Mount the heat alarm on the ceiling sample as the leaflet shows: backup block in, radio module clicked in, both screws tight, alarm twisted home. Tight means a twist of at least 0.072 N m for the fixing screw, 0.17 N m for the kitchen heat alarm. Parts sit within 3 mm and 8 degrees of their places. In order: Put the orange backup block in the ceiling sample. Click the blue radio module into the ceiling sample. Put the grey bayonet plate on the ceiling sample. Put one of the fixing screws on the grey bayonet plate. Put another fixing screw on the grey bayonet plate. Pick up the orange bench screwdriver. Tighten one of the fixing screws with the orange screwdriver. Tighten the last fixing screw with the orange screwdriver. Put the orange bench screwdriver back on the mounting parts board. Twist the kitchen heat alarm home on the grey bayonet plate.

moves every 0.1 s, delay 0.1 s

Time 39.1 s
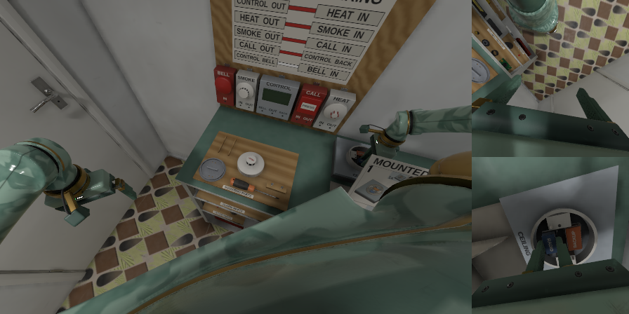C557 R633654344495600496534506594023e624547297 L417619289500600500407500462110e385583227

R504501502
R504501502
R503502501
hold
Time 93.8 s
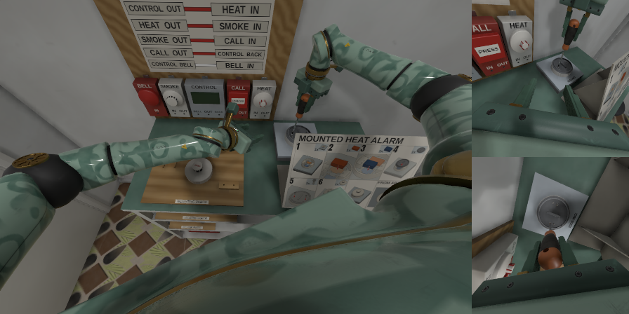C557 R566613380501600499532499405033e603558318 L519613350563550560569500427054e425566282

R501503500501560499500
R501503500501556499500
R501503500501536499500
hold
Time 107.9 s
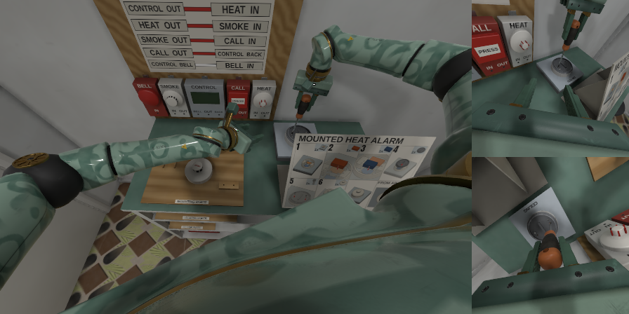C557 R566614379500600500406500535033e605545320 L519613350563550560569500427054e425566282

hold
hold
R500503500499525499500
R500503500500550499500
R501503499500559499500
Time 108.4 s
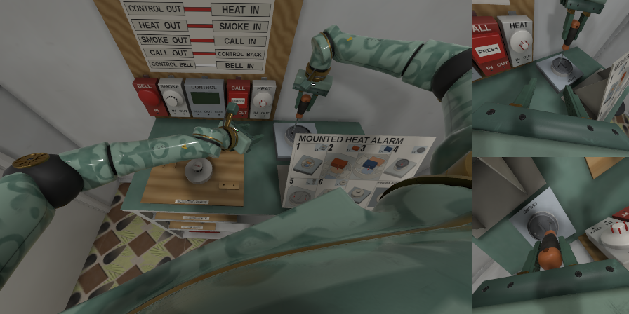C557 R565614380501600499418501557033e604546320 L519613350563550560569500427054e425566282

R501503499500560500500
R501503499500561499500
R500503500500561499500
R501503500500561499500
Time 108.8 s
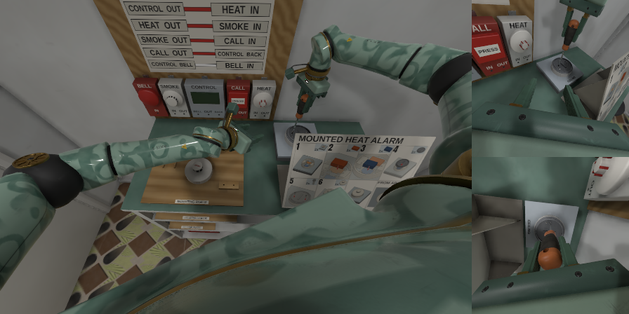C557 R565614380501600499492501600033e604548320 L519613350563550560569500427054e425566282

R501503500500560499500
R501503499501560499500
R501503499501561499500
R501503500500561499500
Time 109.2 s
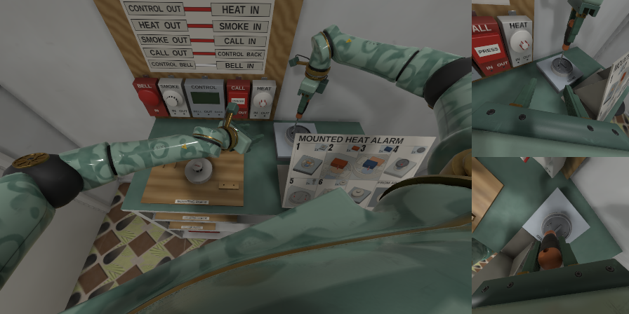C557 R566614380501600500572500569033e604550319 L519613350563550560569500427054e425566282

R501503500500561499500
R501503500500561499500
R501503499501561499500
R501504499501561499500
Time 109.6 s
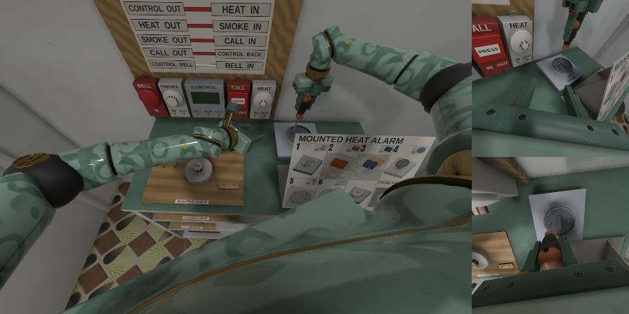C557 R566614380500600499599500487033e604552319 L519613350563550560569500427054e425566282

R501504499500561499500
R501504500500560499500
R500504500500560499500
R500504499500561499500
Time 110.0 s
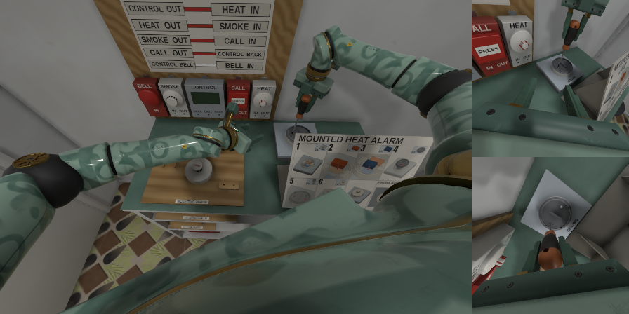C557 R566614379500600499561500421033e604554318 L519613350563550560569500427054e425566282

R501504499500561499500
R501504499500561499500
R500503499500556499500
R500498499500536499500
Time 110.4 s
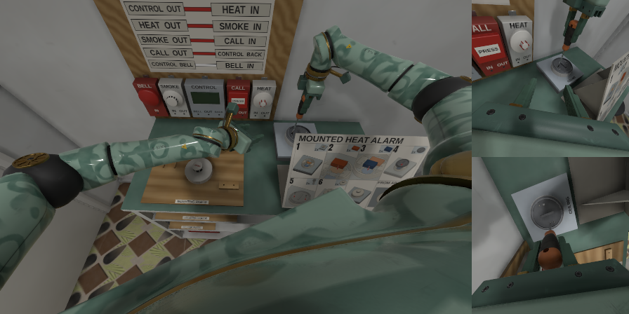C557 R566614379500600500477500403033e604557318 L519613350563550560569500427054e425566282

R501493500499510500500
R501493500499478500500
R500496499500453500500
R500499500500443501500
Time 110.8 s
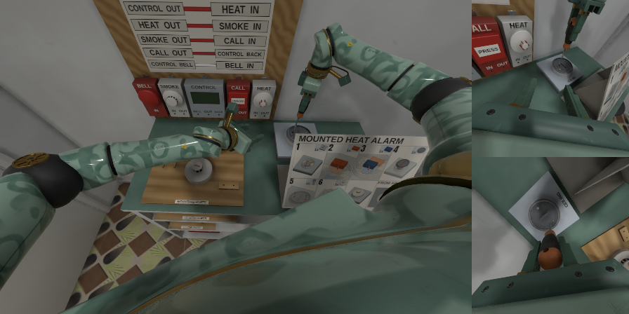C557 R566612379500600499461499408033e603557318 L519613350563550560569500427054e424566282

R500499500500441501500
R500499500500441501500
R500499500500441501500
R500500500500441501500
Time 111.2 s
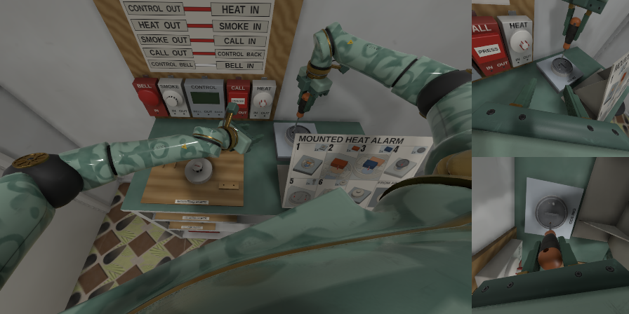C557 R566612379500600499555499417033e604553318 L519613350563550560569500427054e424566282

R500500500500441501500
R500499500500441501500
R500499500500441501500
R499500499500440501500
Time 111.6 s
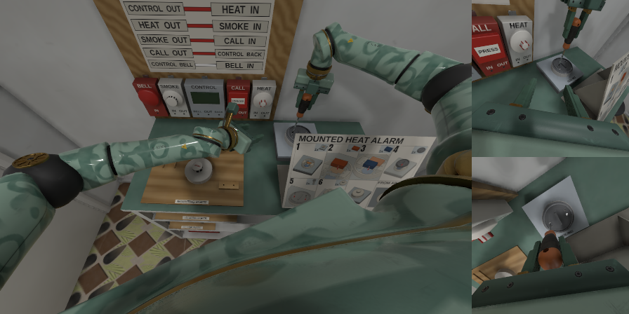C557 R566612379500600500600500490033e604550319 L519613350563550560569500427054e425566282

R499500499500440501500
R500499500500441501500
R500499500499441501500
R500499500500440501500
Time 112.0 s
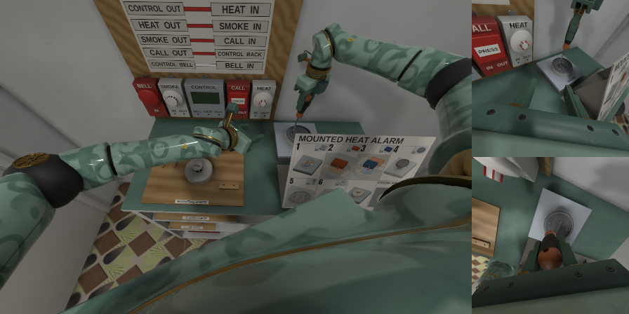C557 R566612380500600500570500571033e604548319 L519613350563550560569500427054e425566282

R499500499500440501500
R500499499500441501500
R500499499499441501500
R500499499499441501500
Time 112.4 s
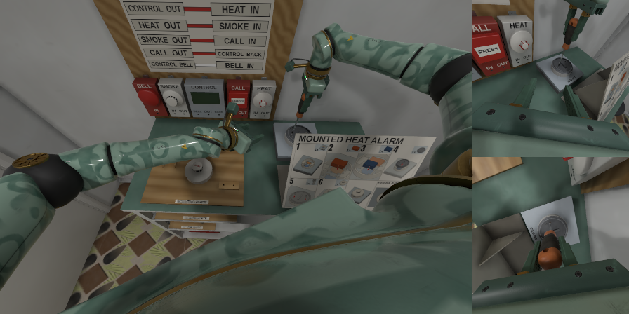C557 R566612379500600500488500599033e605546320 L519613350563550560569500427054e425566282

R499500499500440501500
R500500499500440501500
R501500499500445500500
R500503499500466500500
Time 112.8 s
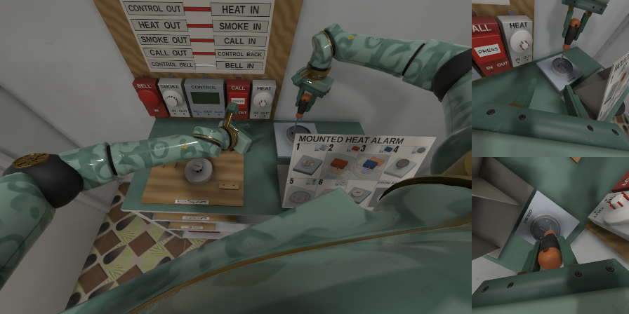C557 R566613379500600499422500562033e605545320 L519613350563550560569500427054e425566282

R499506499500487500500
R500505499
hold
hold
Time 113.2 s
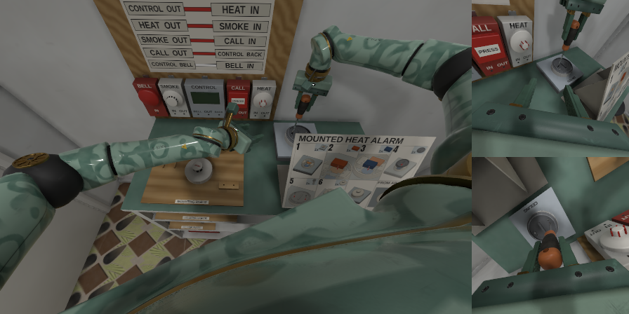C557 R566614379500600500406500535033e604545320 L519613350563550560569500427054e425566282

R501503500499525500500
R500504500500550499500
R500504500500560499500
R501504500500561499500
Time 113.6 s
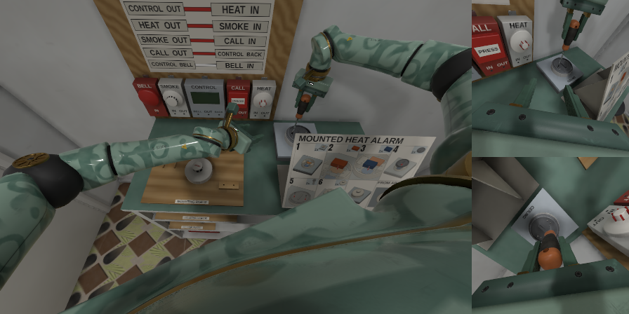C557 R565614380500600499424501565033e604545320 L519613350563550560569500427054e425566282

R501504500500561500500
R501504500500560499500
R501504500501560499500
R501504500501561499500
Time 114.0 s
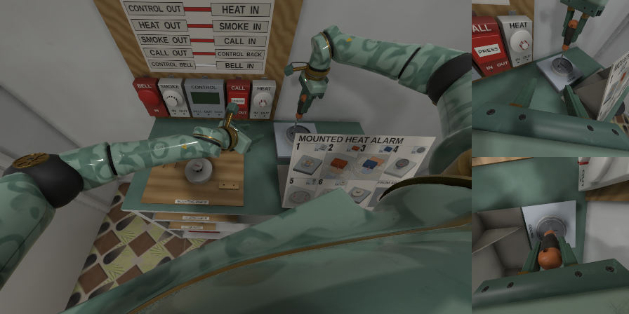C557 R566614380500600499503501600033e604547320 L519613350563550560569500427054e425566282

R501504500501561499500
R501504500500561499500
R501504500501561499500
R501504500501561499500
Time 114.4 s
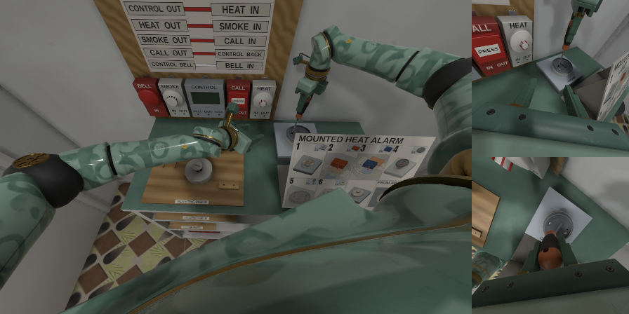C557 R566614380500600499586500551033e604550320 L519613350563550560569500427054e425566282

R501504500501560499500
R501504500500561499500
R501504500500561499500
R501504500501561499500
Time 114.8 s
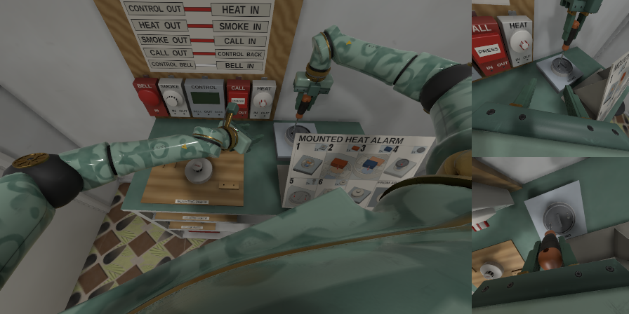C557 R566614380500600499594500465033e604553319 L519613350563550560569500427054e425566282

R501504499501560499500
R501504499500560499500
R501504500500561499500
R500504500500561498500e497512498
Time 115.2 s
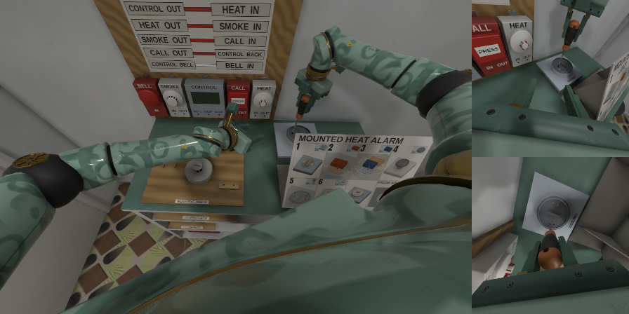C557 R566614379500600499532500405033e604555318 L519613350563550560569500427054e425566282

R500504499500561498500
R501503499500557499500
R501498499500536500500
R501494499500509500500
